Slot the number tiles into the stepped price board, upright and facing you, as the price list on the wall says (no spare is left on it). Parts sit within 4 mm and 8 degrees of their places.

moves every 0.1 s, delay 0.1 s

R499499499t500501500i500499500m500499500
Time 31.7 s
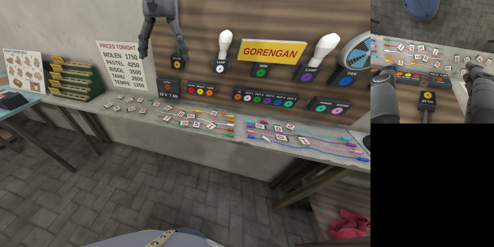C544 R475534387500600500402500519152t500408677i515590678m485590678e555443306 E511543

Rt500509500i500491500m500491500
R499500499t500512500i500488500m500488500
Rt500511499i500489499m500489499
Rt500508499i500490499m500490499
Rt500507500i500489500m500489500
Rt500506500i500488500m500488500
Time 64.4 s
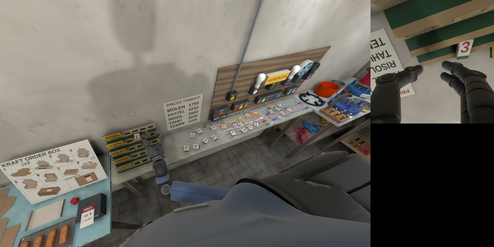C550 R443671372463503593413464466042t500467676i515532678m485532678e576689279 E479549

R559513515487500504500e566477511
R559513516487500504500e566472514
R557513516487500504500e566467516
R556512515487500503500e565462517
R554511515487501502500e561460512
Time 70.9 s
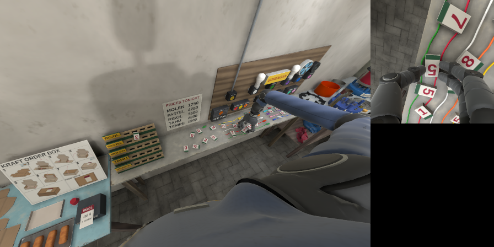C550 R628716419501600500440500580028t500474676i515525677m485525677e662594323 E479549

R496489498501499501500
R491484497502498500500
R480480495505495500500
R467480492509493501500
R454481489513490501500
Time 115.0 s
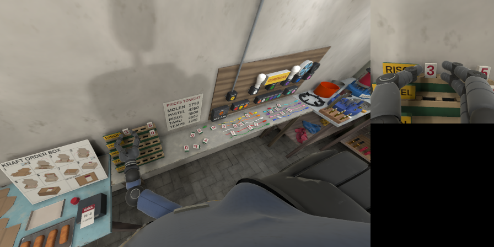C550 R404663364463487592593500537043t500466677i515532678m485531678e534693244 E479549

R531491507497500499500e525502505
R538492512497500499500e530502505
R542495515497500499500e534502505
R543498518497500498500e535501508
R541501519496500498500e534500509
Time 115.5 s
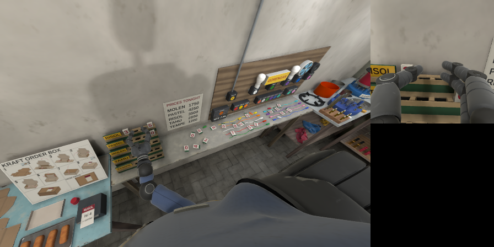C550 R422660370463493593593500537043t500466677i515532678m485531678e547694246 E479549

R536505519497500499500e531499510
R529507518497500499500e526498510
R519508515e517499509
R510507510499501499500e509499507
Re503500503
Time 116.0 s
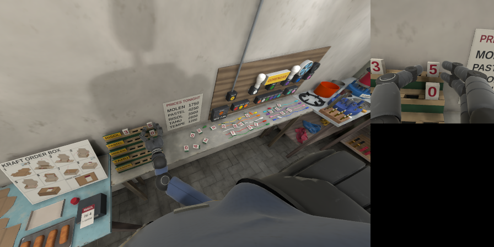C550 R438663380462499593593500538043t500466677i515532678m485531678e562693251 E479549

R500500500
hold
hold
hold
R499499500
R498499501
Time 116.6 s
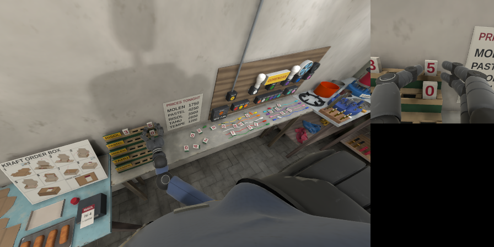C550 R438664381463500593593500537043t500466677i515532678m485531678e563693252 E479549

R497499502
R496499503
R496499503
R497499503
R497499503500499499500
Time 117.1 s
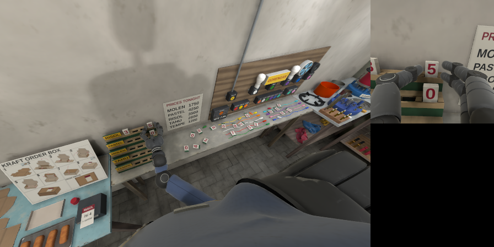C550 R437664383463500593593500537043t500466677i515532678m485531678e561693253 E479549

R497499503m500501500
R497499504501500500500
R497499504
R497499502
hold
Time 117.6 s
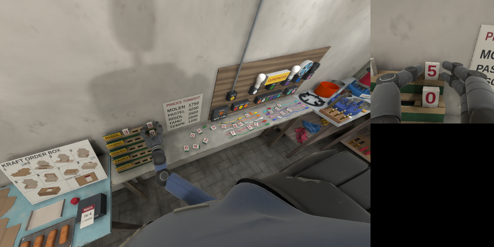C550 R436664385463499593593499537043t500466677i515532678m485532678e560693256 E479549

hold
hold
Rt500508500i500492500m500491500
R500499499500500499500t500501500i500499500m500499500
Rt500506498i500496499m500494498
Rt500512496i500491498m500490497
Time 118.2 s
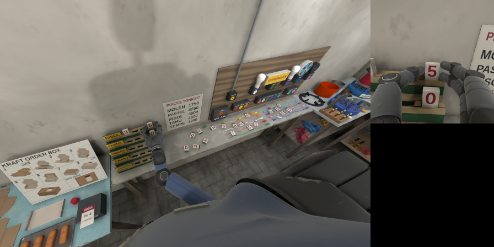C550 R436665385463499593593498537036t500470677i515528678m485529678e560693256 E479549

Rt500517495i500487497m500487497
hold
Rt500508498i500493499m500494499
R499497499i500493498
R499495499
R499493499
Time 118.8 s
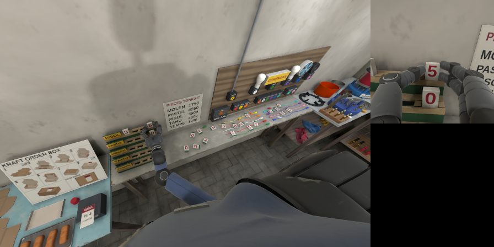C550 R436664385463500593593498537029t500474676i515526678m485526678e560694256 E479549

R499491498
R500490498
R499489498
R496490497500500501500
R491491495
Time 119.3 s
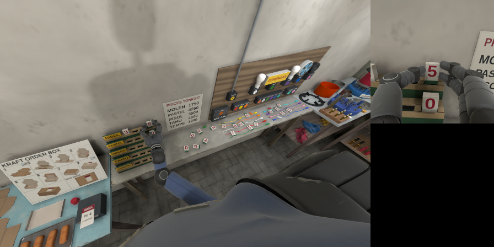C550 R436660385463500593593498537029t500474676i515526678m485526678e559694256 E479549

R483492490501500502500
R475493486501500502500e479501496
R469497483501500502500e474500494
R466499483501500503500e472500492
R467501484501500503500e473499492
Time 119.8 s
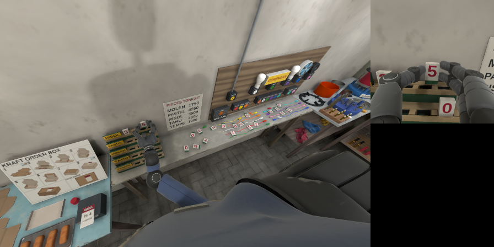C550 R426657380463498593593501537029t500474676i515526678m485526678e549694253 E479549

R471502487501500502500e476499494
R478503490e483499497
R485502494500499501500
R492501497
hold
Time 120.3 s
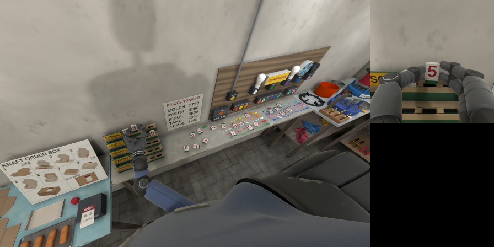C550 R413659374463495593593504537029t500474676i515526678m485526678e539694250 E479549

hold
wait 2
R500500500
R501502501501501500500
R501503501
R500503500
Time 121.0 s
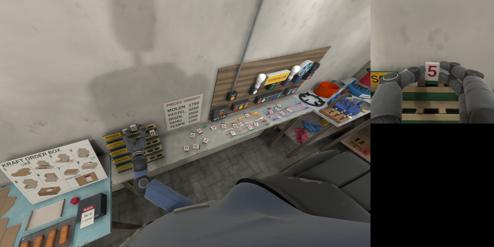C550 R412660375463495593593504537029t500474676i515526678m485526678e539694250 E479549

R499503499
R499502498
R499502498
R500501499
R500502499
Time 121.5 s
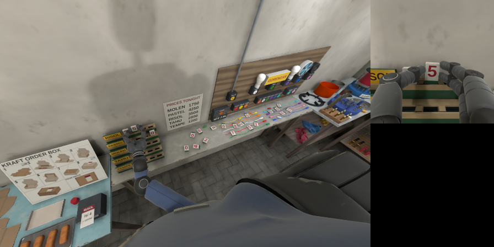C550 R412662375463495593593504537029t500474676i515526678m485526678e539694250 E479549

R499503499
R499504499
R499504499
R500503498t500505499i500496499m500496499
Rt500501500i500499500m500499500
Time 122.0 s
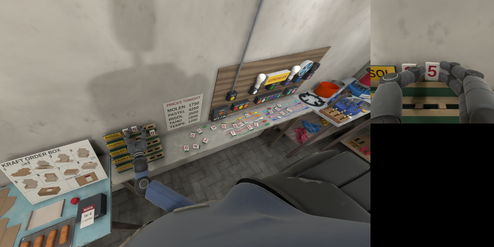C550 R412664375463495593593504537029t500474676i515526677m485525678e539694250 E479549

R500500499t500499500i500501500m500501500
Rt500499500i500502500m500502500
hold
hold
hold
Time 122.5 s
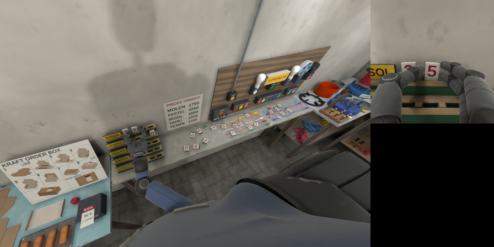C550 R412664375463495593593504537033t500472676i515528678m485526678e539694250 E479549

R500498495t500500499
R502497491t500497499i500503500m500504500
R505496486500500499500m500505500
R509495481i500502500m500503500e511500490
R516495479499500499500t500498501i500501500m500502500
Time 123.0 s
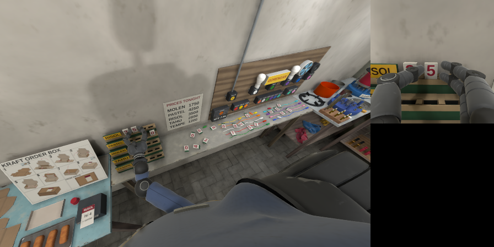C550 R414664372463495593593504537037t500470675i515530678m485530678e541694247 E479549

R522496480i500501500
R528501485500500499500t500498501
R532505491500500499500
R533510498500500498500e536499498
R531513504e535498503
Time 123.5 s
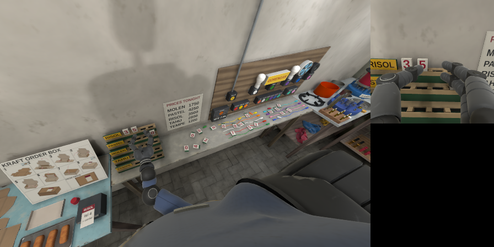C550 R426664364463497593593502537042t500467676i515531678m485531678e554693241 E479549

R528516508499500499500e531498505
R523516510499500499500e526498506
R517515512e519498508
R511513511500500499500e513498508
R506510509e506499507
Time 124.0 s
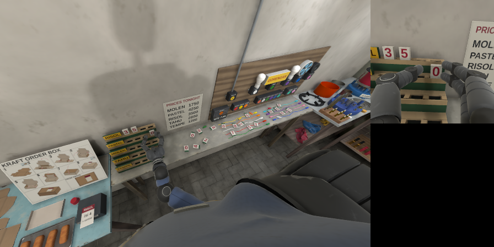C550 R440672369462499593593501538042t500467676i515531678m485531678e569692243 E479549

R501506506e501500505
R499502503e499500503
Re500500501
hold
hold
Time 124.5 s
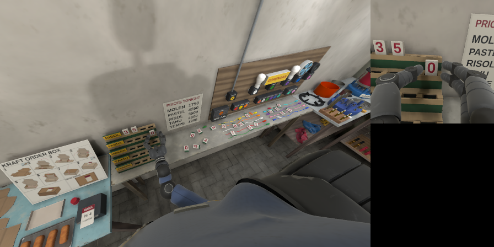C550 R442675372462499593593500538042t500467676i515531678m485531678e570692246 E479549

hold
R499499499
R498499501
R497499503500500499500
R497499504
R497499503
R497498503
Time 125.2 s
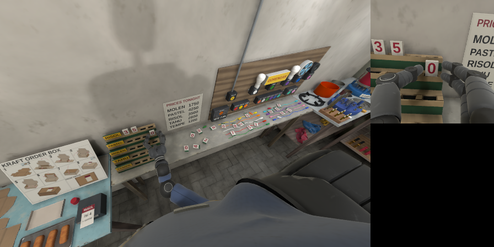C550 R441676374462500593593500538042t500467676i515531678m485531678e569692247 E479549

R497498503
R497499504
R497499504m500501501
R497498504
R497498502
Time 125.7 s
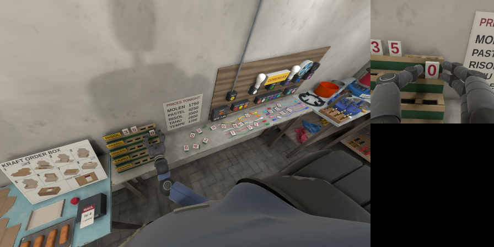C550 R440675376462500593593499538042t500467676i515531678m485532678e568693248 E479549

hold
R500499499
R500499499
Rm500499500
Rt500508500i500492500m500491499
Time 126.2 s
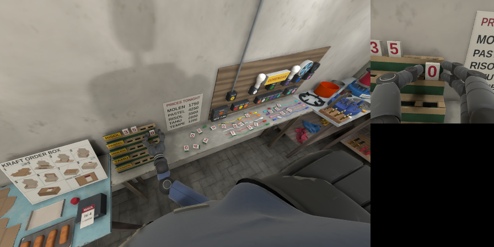C550 R439675377462500593593500538042t500467676i515531678m485532679e567693249 E479549

Rt500501500i500499500m500498499
R500499499501500499500t500506498i500495499m500494498
Rt500512497i500491498m500490498
Rt500516495i500488497m500487497
Rt500511497i500491498m500491498
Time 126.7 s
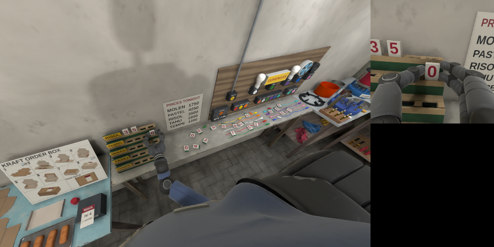C550 R439675377462499593593498538030t500474676i515526677m485526677e567693249 E479549

Rt500509497i500493498m500493498
R499498499
R499497498
R499495498
R499492499
R500490499
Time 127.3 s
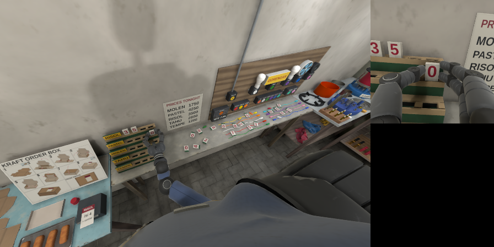C550 R439674377462499593593498538029t500474676i515526677m485525677e567693249 E479549

R500489499e500500504
R499489498e499500504
R499487498500500501500e498500502
R497483497500500502500e495501501
R494477497501500502500
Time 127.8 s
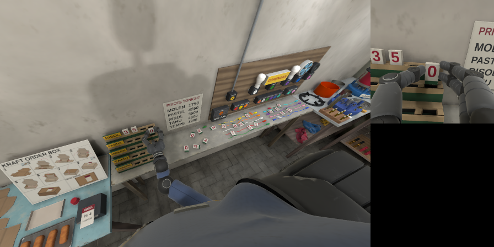C550 R439668377462499593593499538029t500474676i515526677m485525677e566693250 E479549

R488475497501500502500
R480476497501500502500
R474482500501500503500
R473492505501500503500
R477499507501500502500
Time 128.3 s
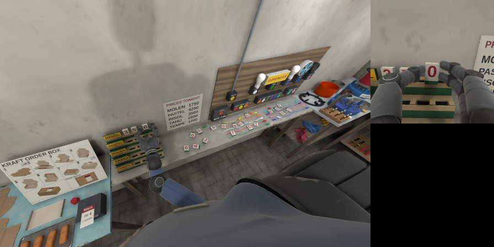C550 R430658377462496593593503538029t500474676i515526677m485525677e556694251 E479549

R484502507501500501500
R492502504
Re500499505
hold
hold
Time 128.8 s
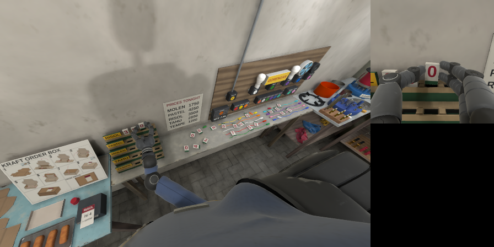C550 R424659379463495593593504538029t500474676i515526677m485525677e549694253 E479549

R499499499
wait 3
R500500499
R500502500
R499503501501500499500
R499503500
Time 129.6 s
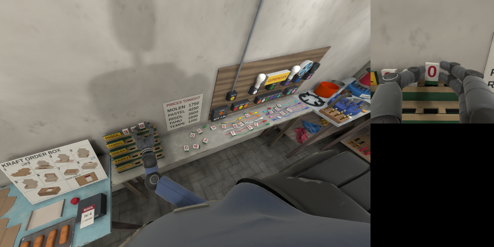C550 R424660380463495593593504538029t500474676i515526677m485525677e550694254 E479549

R499503499
R499502499
R499501499
R499501499
R500502499
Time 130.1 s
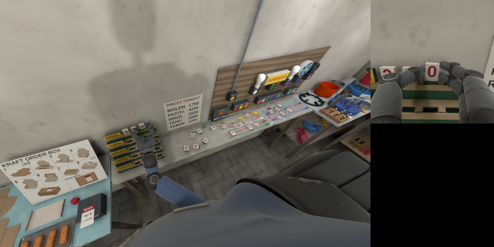C550 R424662380463494593593503538029t500474676i515526677m485525677e550694254 E479549

R500503499
R499504498
R499504499
R499503499t500505499i500496499m500496499
Rt500501500i500499500m500499500
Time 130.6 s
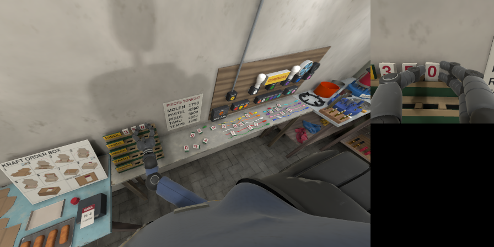C550 R424664380463494593593503538029t500474676i515526677m485525677e551694254 E479549

Rt500499500i500501500m500501500
Rt500499500i500501500m500501500
Rm500501500
hold
hold
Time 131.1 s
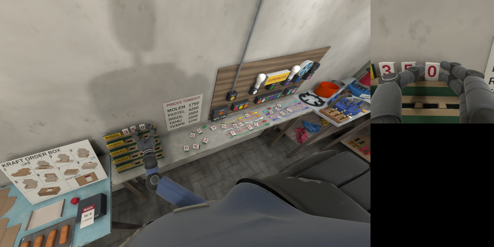C550 R424664380463495593593503538033t500472676i515527678m485527678e551694254 E479549

R501499496
R502499493
R505499489501499500500t500500499
R509499485503497500500t500497499i500503500m500503500
R518503484507493499500e541498491
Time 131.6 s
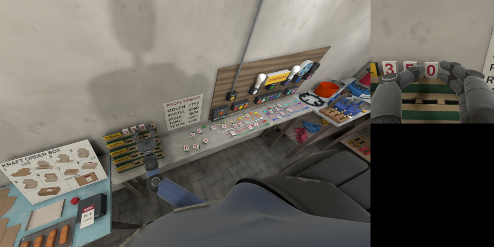C550 R426664377461494592592503539033t500472676i515527678m485527678e553694252 E479549

R525507485510489497500t500497501i500503500m500504500e560494495
R528510489513485497500t500498501i500502500e568490501
R527511496514484497500t500498501e565488506
R525513499514483496500i500501500e564485520
R524512502513482495500i500501500
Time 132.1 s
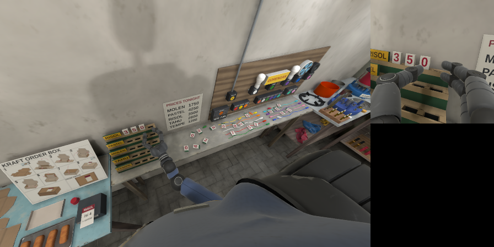C550 R438668372441479578581489558041t500468676i515531678m485531678e580690251 E479549

R523511505513482495500m500501500
R524512507513482494500
R524513509512480493500
R524513512512479492500
R525514515512478490500
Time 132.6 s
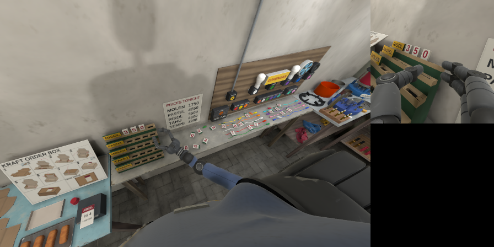C550 R450675374417473549556467576042t500467676i515532678m485532678e611678273 E479549

R526515517512476488500
R526515518511476486500
R523514518510478485500
R520513516509480485500
R518512515508482485500
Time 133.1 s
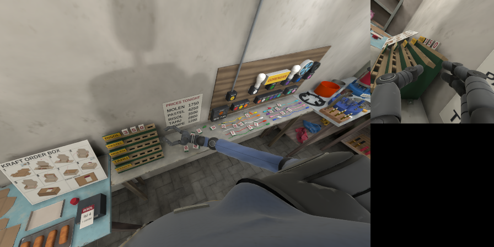C550 R462684382401488508514443581042t500467676i515532678m485532678e629655306 E479549

R516512514507484484500
R515511513507485484500
R517510513507485482500
R518509513507486481500
R520508513508487479500e496457544
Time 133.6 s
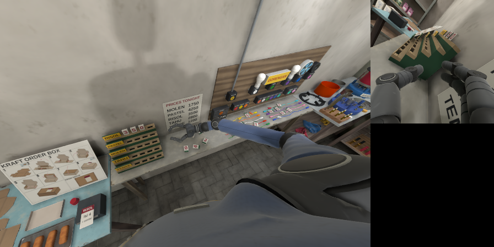C550 R472692388403516481475436572042t500467676i515532678m485532678e632635331 E479549

R521508511509488477500e494457541
R523507511509488475500
R524508509511489473500
R525508509512490471500
R526507507513492471500
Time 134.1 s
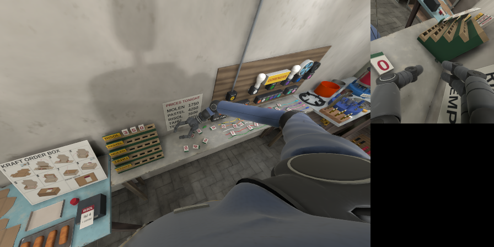C550 R485699393424558470437444554042t500467676i515532678m485532678e630615349 E479549

R527507507514492471500
R527508507515493471500
R526508508516493470500
R526508508516494471500
R524509510515495472500e471487525
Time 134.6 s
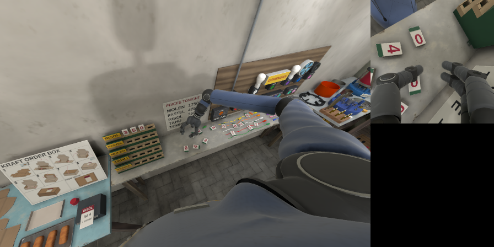C550 R501705398466593483410473533042t500467676i515532678m485532678e623603361 E479549

R520510509513496476500e468485526
R515508508510496481500e469484524
R509506505506497487500e478487517
R504505503504499493500e485491511
R500503501e491493507
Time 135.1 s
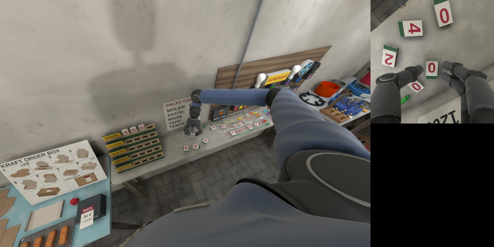C550 R512710402498600499403499525042t500467676i515532678m485532678e611595371 E479549

R499501499e494494505
R499500499500499499500
hold
hold
hold
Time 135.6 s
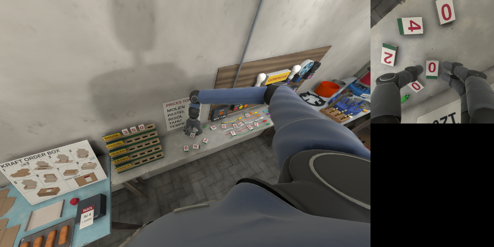C550 R512711403500600500403500525042t500467676i515532678m485532678e608592373 E479549

hold
R500502499
R500506499500499500500
R500509499
R499509499501499500500t500502500i500498500m500498500
R499507499t500503500
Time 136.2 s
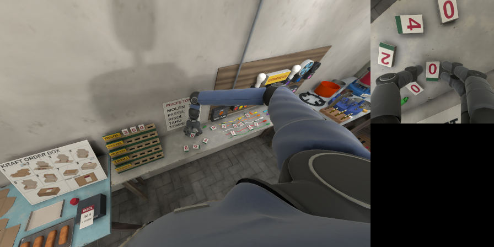C550 R512715403500600500403500524042t500467676i515532678m485532678e608594373 E479549

R499505499t500502500
Rt500505499i500497499m500497499
R500500499t500499500i500501500m500501500
Rt500505499i500496500m500496500
Rt500510497i500492498m500492498
Rt500515495i500489497m500489497
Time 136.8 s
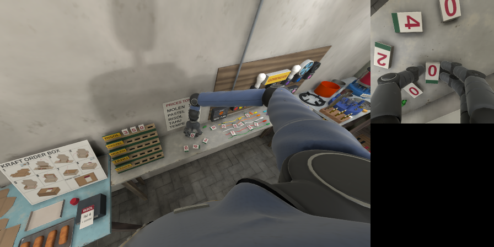C550 R512717403500600500403500523036t500471676i515529677m485529677e608595373 E479549

Rt500513496i500490497m500490497
R500499498i500490498
Rm500490498
hold
Ri500489498
hold
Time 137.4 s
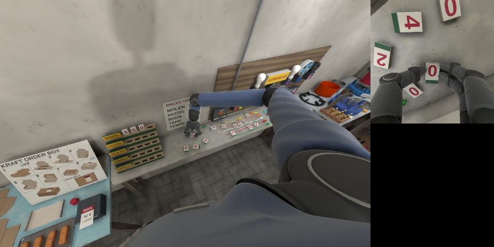C550 R512717403500600500403500523028t500475675i515526677m485526677e608595373 E479549

R499498499
R500496499
R499491498500501501500
R497486498500502502500
R493481496500504505500
R489478494499508510500
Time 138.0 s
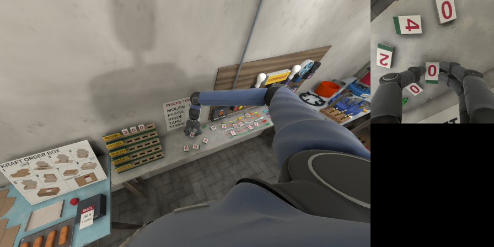C550 R511713403498600500403498525028t500475675i515525678m485526677e609594372 E479549

R484478491499512517500
R478479488499516522500e544500473
R475479486498519526500e546502468
R473479486498520527500
R473480485498520527500
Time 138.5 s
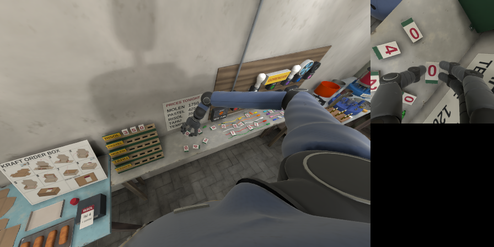C550 R499703398464593503420468550028t500475675i515525678m485526677e626593363 E479549

R472480485498520527500
R472479485498520528500
R472479485498520528500
R472479485498521528500e521517470
R471480484497521527500
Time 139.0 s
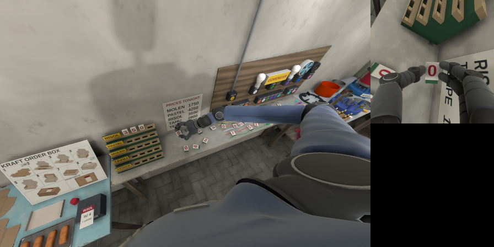C550 R484692391430568519465443574028t500475675i515525678m485526677e643599346 E479549

R471479483497521527500
R471479484497522527500
R471479484497523526500
R470478483497522526500
R470478484497522526500e472563475
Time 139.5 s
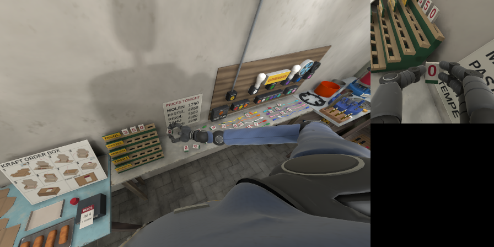C550 R468679384418535546522446581028t500475675i515525678m485526677e644616335 E479549

R470479485496522525500e461569474
R471480487496522523500e453568476
R474482488497520521500e449565475
R476483490497518518500
R476484492497517517500
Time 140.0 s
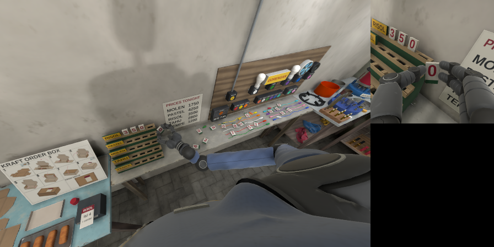C550 R454668379431508572567470568028t500475675i515525678m485526677e624649323 E479549

R476484495497517516500
R475485497498517515500
R475485500498517515500e430543470
R474487505497516515500
R477491508498512511500
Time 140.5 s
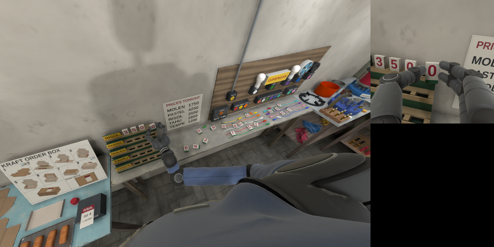C550 R442660379453497588588496547028t500475675i515525678m485526677e592676307 E479549

R484495509499508506500
R491499507500504503500
R496500505
R498500502
hold
